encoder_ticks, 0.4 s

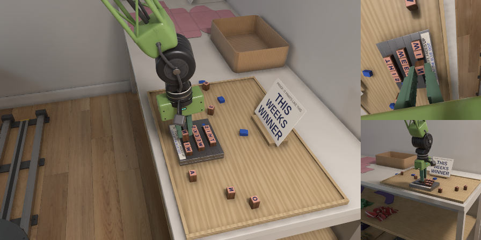R joints 3 40 109 2 25 82, 843 -35 57, 10 1 -99, -99 -6 -10, 17. Torso joints 607. Camera 725 -653 651, 13 75 -65, 98 -17 -1
2080,2504,3284,2068,2337,2981,17,607

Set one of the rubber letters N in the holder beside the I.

2080,2511,3288,2070,2323,2979,11,607
